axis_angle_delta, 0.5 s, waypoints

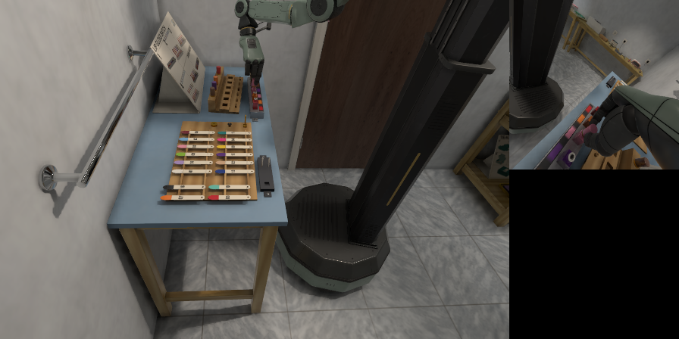R 499 -157 869, 0 0 -100, -41 91 0, 5, tips 21 38 148, 22 72 150, 8 54 75, -14 51 67. Base. Camera 328 937 1415, 9 -71 -69, -98 -18 6

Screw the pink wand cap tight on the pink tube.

position: 0.1 -0.1 -0.5; rotation: 0.00 0.01 -1.00 35.4; gripper: 0.0; thumb: 0.2 1.1 -0.3; index: 0.2 -1.1 -0.3; middle: 0.0 0.0 0.0; ring: 0.0 -0.1 0.1
base: 0.0 0.0 0.0
